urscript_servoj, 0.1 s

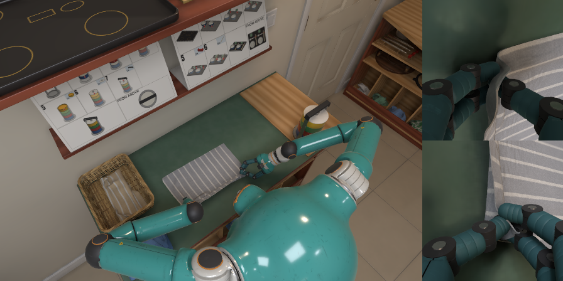R joints 35 77 -63 130 58 -20 55, 335 -133 32, 30 70 -65, 91 -1 42, 0, tips 0 7 140, 12 13 143, -12 11 150. L joints 71 62 -91 141 32 -75 -76, 341 155 30, 42 -10 -90, 91 -1 42, 0, tips 0 5 145, 12 -2 147, -12 -1 145. Torso joints 479. Base. Camera -70 280 1148, 48 -29 -83, -55 -84 -3
servoj([0.6192, 1.3389, -1.0945, 2.2721, 1.0114, -0.3577, 0.9534]) # right
rq_move(255) # right
set_thumb([0.000, 0.007, 0.140]) # right
set_index([0.012, 0.013, 0.143]) # right
set_middle([-0.012, 0.011, 0.150]) # right
servoj([1.2348, 1.0897, -1.5878, 2.4611, 0.5671, -1.3054, -1.3313]) # left
rq_move(255) # left
set_thumb([0.000, 0.005, 0.145]) # left
set_index([0.012, -0.002, 0.147]) # left
set_middle([-0.012, -0.001, 0.145]) # left
set_torso([0.479])
set_base([0.000, 0.000, 0.0000])

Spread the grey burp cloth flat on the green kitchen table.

servoj([0.5441, 1.3299, -1.0501, 2.2927, 0.9067, -0.3557, 0.9901]) # right
set_thumb([0.000, 0.027, 0.126]) # right
set_index([0.012, 0.000, 0.138]) # right
set_middle([-0.012, -0.021, 0.132]) # right
servoj([1.2012, 1.0780, -1.6068, 2.4891, 0.4803, -1.3475, -1.3004]) # left
set_thumb([0.000, -0.024, 0.125]) # left
set_index([0.012, 0.024, 0.131]) # left
set_middle([-0.012, 0.019, 0.133]) # left
